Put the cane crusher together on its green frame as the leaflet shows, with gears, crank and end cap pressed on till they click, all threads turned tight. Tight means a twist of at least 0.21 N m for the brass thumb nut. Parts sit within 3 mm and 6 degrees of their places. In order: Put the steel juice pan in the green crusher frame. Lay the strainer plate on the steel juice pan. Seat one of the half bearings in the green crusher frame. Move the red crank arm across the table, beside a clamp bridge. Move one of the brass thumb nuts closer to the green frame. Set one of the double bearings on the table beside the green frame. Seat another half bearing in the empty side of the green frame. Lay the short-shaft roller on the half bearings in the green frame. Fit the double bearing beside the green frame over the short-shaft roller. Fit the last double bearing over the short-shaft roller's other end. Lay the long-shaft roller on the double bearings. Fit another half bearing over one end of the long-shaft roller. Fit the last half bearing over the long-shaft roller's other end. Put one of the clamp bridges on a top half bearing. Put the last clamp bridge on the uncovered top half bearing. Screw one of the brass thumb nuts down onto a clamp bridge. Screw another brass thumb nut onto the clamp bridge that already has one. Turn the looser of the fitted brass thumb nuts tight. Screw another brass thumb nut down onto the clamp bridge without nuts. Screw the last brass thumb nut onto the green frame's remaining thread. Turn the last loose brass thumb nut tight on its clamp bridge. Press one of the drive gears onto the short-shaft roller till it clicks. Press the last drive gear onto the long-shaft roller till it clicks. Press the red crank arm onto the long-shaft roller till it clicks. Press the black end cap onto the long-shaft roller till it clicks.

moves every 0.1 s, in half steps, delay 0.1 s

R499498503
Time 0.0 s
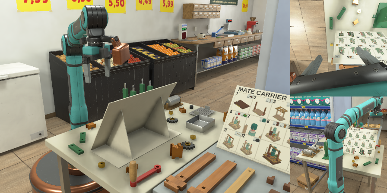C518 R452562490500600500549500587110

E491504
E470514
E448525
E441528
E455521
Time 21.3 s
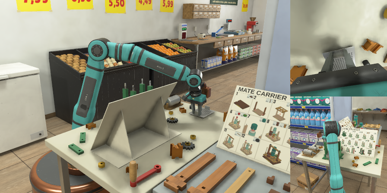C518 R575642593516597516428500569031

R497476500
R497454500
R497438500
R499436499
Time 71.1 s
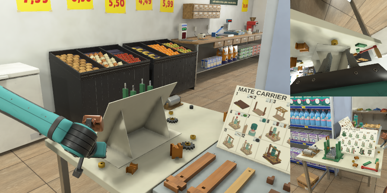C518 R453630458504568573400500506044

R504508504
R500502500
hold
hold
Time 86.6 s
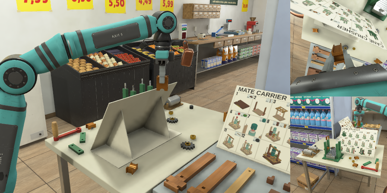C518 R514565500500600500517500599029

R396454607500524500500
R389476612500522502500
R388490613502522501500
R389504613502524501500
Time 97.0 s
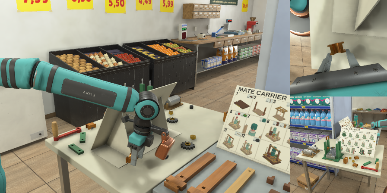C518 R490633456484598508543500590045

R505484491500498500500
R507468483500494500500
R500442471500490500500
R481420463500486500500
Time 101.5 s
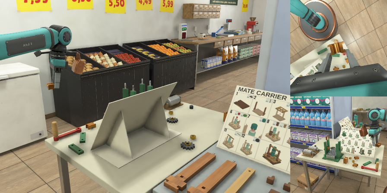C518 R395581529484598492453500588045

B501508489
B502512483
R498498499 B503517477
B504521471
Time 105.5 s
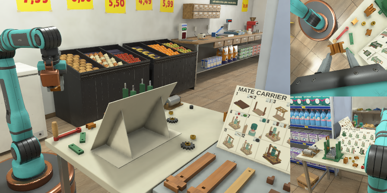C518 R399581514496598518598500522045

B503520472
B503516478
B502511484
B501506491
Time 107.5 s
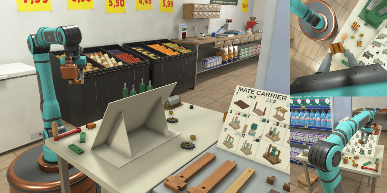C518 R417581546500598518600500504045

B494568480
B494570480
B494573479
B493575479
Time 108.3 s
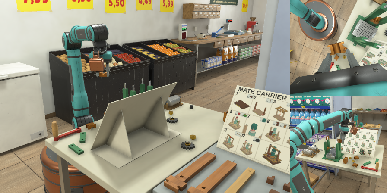C518 R443581584502598518600500492045

B493580477
B494580477
B494579478
B493578478
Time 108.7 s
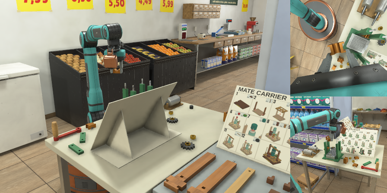C518 R460581604503598518599500485045

B493577478
B494576478
B494574478
B494572479
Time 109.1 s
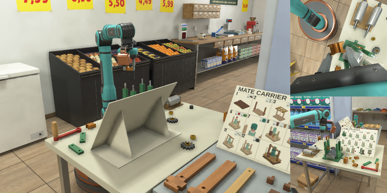C518 R477581622504598518598500479045

B494569480
B494566481
B494563482
B495560483
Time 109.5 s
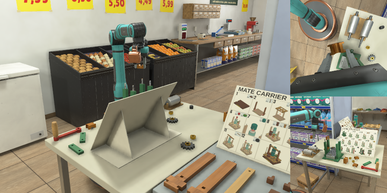C518 R493581637505598517596500474045

B495557484
B495553485
B495549486
B496544487
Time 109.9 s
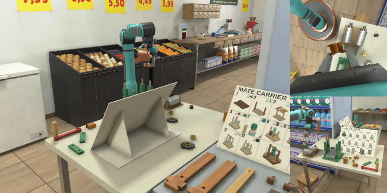C518 R507581648506598517595500469045

B497539488
B497535490
B497530491
B497525493
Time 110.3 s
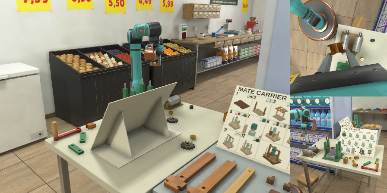C518 R517581655506598517594500466045

B498520494
B499516496
B499510497
hold
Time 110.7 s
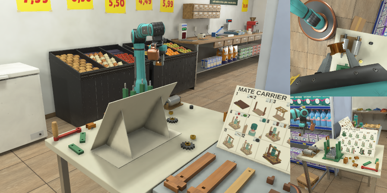C518 R522581659506598517594500465045

hold
hold
hold
hold
R492496490500502500500
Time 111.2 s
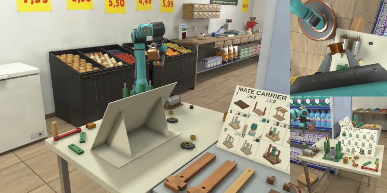C518 R522581659506598517594500465045

R483496472500504500500
R465498441500508500500
R449498413500512500500
R436498392500514500500
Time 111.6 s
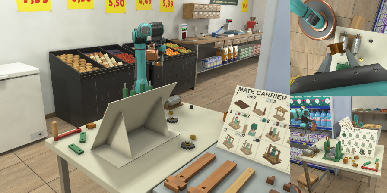C518 R519581654507598517593500462045

R428498380500516500500
R425496376500516500500
R425496372500518500500
R425498372500518500500
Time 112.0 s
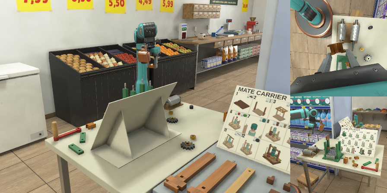C518 R508581636509598516589499455045

R426500372498518501500
R425502373499518503500
R425504372499518503500
R425508372500518500500
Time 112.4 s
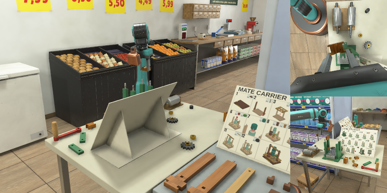C518 R497581615510598515584500446045

R427512374500518500500
R427518373500518500500
R428522374498516501500
R429526378498516501500
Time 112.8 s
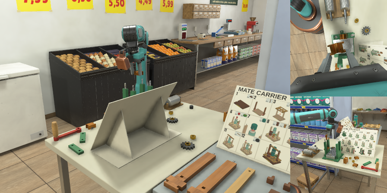C518 R485584595512598515579500438045

R434526386498516501500
R446520407500514500500
R461514434500510500500
R476508462
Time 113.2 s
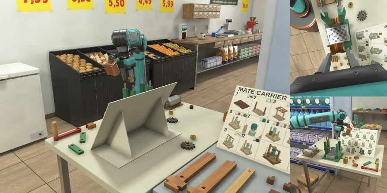C518 R475588578513598514573500432045

hold
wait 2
R501496501
hold
hold
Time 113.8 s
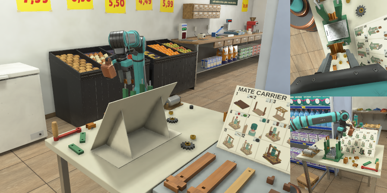C518 R473589574513598513572500431045

hold
R503496503
R504494504
hold
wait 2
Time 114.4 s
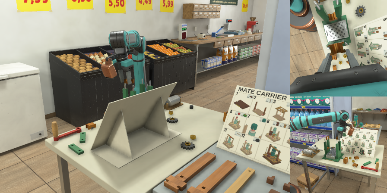C518 R473589574513598513572500431045

hold
R501506504
R501516507
R501536507500502500500
R500548506
R501552504
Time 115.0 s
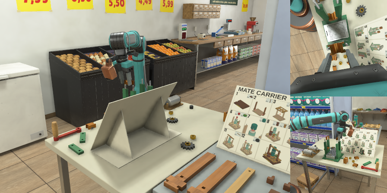C518 R473591574513598513572500431045

R500548503
R500550503
R500558503
R500566503
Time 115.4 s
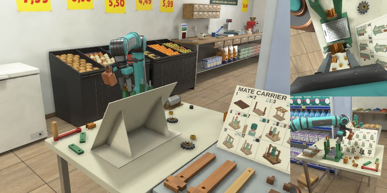C518 R473600575513598513572500430045

R501574504
R501574504500500500500
R501572504
R501570504
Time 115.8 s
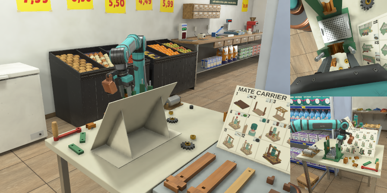C518 R473611574513598513572500431045

R501564504
R501548504
R501532504
hold
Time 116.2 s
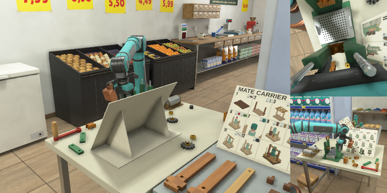C518 R473621574513598513572500431045

hold
hold
R501502504500500500513
hold
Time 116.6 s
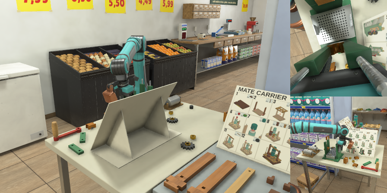C518 R473623574513598513572500431045

hold
hold
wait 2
R500482500
R497462497
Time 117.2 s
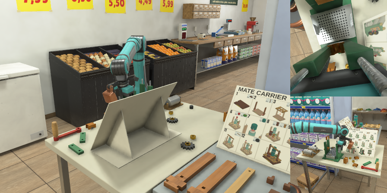C518 R473624575512598513572500431058

R494428494
R490398493499500501516
R492374494498500504500
R496360499497500506500
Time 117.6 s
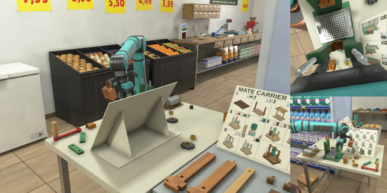C518 R472616574512598513572500431064

R504362510
R516374526498500504500
R532396550499500504500
R549418575497500506500
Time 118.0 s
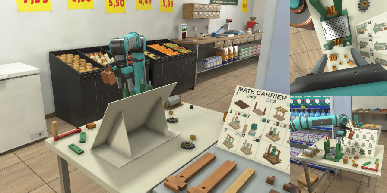C518 R472596574510599512572501431074

R565444599
R577462615496500504500
R583478623496500504500
R585488626496500504500
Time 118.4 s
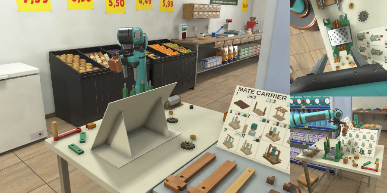C518 R481585587507599510572502431074

R585498629496500504500
R585508629496500504500
R584518627496500504500
R583530623496500504500
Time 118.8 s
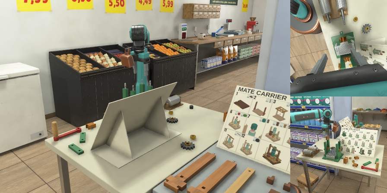C518 R494585606505600508572502430074

R580548617496500504500
R576564613
R570580607496500501500
R566592600496500501500
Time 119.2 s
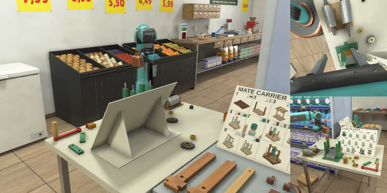C518 R505590622502600506572502430074

R561602594494500503500
R558608589494500503500
R555608583494498503500
R551604579494498500500
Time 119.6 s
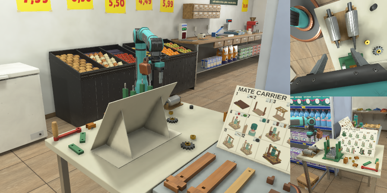C518 R517606639500600503572502430074

R543586564
R530564549497500500500
R519536529
hold
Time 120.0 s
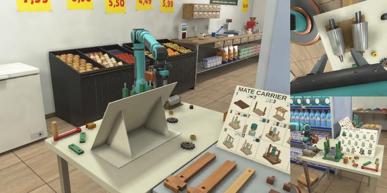C518 R524621650500600501572501431074

hold
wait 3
R499498501
R497498500
hold
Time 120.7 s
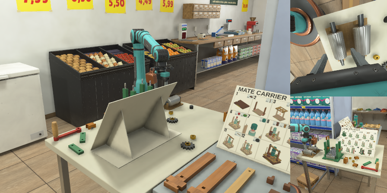C518 R525623651500600500572501431074

hold
hold
hold
R497510503
R496524501
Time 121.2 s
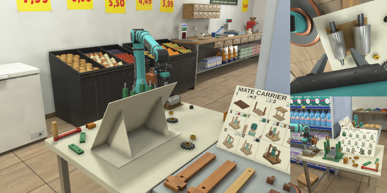C518 R525623651500600500572501431074

R496542501499500499500
R497556500
R497560500
R499558501
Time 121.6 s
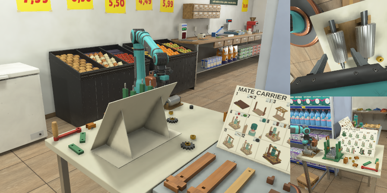C518 R524630651500600500572500431074

R499546501
R500532503
R500518503
hold
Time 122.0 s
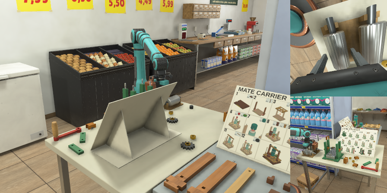C518 R524637651500600500572500431074

hold
R499498501500500500460
R499498501500500500460
R499498501500500500460
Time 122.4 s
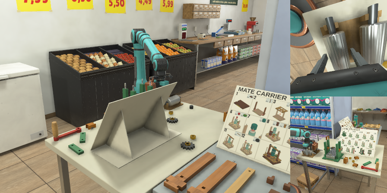C518 R524638651500600500572500431062

R499498501500500500460
R499498501500500500490
R499490501500500500490
R499478501500500500490
R499456501
R500434503
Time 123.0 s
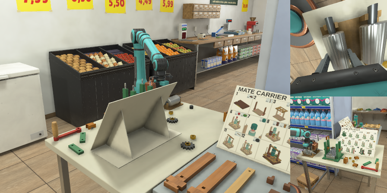C518 R524638651500600500572500431055

R500428503
R500434503
R500452500
hold
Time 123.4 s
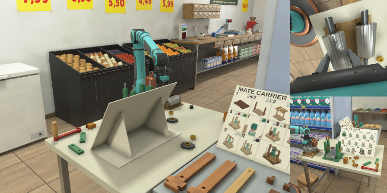C518 R524629651500600500572500431055

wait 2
R500490503
hold
R499488501
R496478496
R492462488
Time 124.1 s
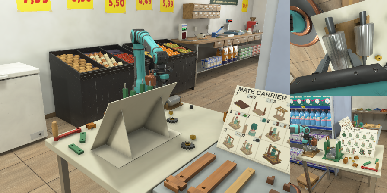C518 R524627651500600500572500431055

R484434474
R475406463
R469384450
R465372443
